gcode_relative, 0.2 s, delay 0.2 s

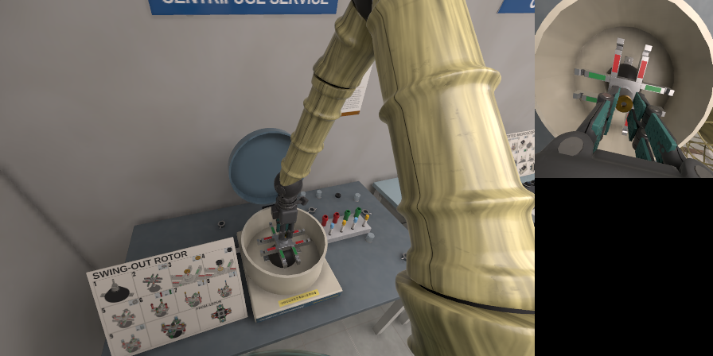R 596 -233 208, 1 0 -100, -100 10 -1, 24. Base. Camera 133 -26 853, 75 -23 -62, -29 -96 0

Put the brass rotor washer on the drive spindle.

G91 G1 X0.2 Y-0.4 Z-5.1 A0.0 B0.0 C0.0 S14.1
